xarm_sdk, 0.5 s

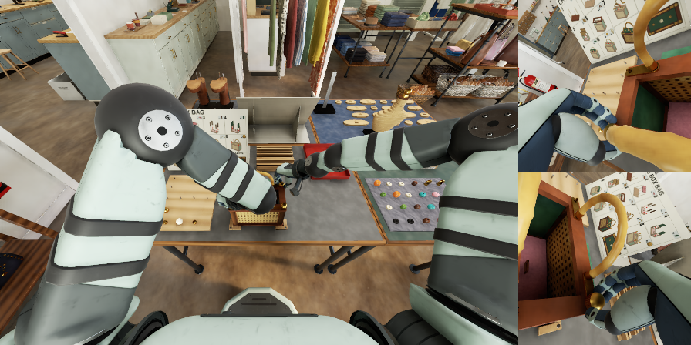R 516 -92 145, 0 0 -100, 74 67 -1, 16, tips 13 27 104, 20 57 105, 5 56 104, -8 34 54. L 425 92 146, 0 0 -100, -62 -79 0, 20, tips 13 -22 104, 20 -54 106, 6 -55 106, -9 -33 56. Base. Head 0 50. Camera 133 -4 680, 63 0 -77, 0 -100 0
right.set_servo_cartesian([515.7, -92.0, 145.4, -179.6, 0.1, 132.0])
right.set_gripper_position(171)
right.move_thumb(12.5, 27.5, 104.0)
right.move_index(20.1, 56.6, 105.4)
right.move_middle(5.2, 56.1, 104.4)
right.move_ring(-8.1, 34.0, 54.3)
left.set_servo_cartesian([425.3, 91.7, 145.6, -180.0, -0.1, -38.0])
left.set_gripper_position(207)
left.move_thumb(13.0, -22.3, 104.5)
left.move_index(19.7, -54.1, 105.6)
left.move_middle(5.8, -55.0, 105.9)
left.move_ring(-8.5, -33.3, 55.5)
base.move(0.0, 0.0, 0.0)
head.move(-0.1, 50.4)

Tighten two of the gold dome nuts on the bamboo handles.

right.set_servo_cartesian([513.8, -90.2, 145.4, -179.4, 0.4, 90.1])
right.set_gripper_position(0)
right.move_thumb(14.7, 42.2, 98.4)
right.move_index(18.7, 46.3, 102.6)
right.move_middle(4.9, 48.4, 101.8)
right.move_ring(-8.0, 33.8, 49.8)
left.set_servo_cartesian([423.7, 93.4, 145.3, -180.1, 0.2, -80.0])
left.set_gripper_position(0)
left.move_thumb(13.4, -38.2, 100.1)
left.move_index(18.7, -49.2, 103.0)
left.move_middle(4.7, -48.0, 102.3)
left.move_ring(-8.5, -33.8, 51.4)
base.move(0.2, -0.1, 0.0)
head.move(0.1, 50.4)
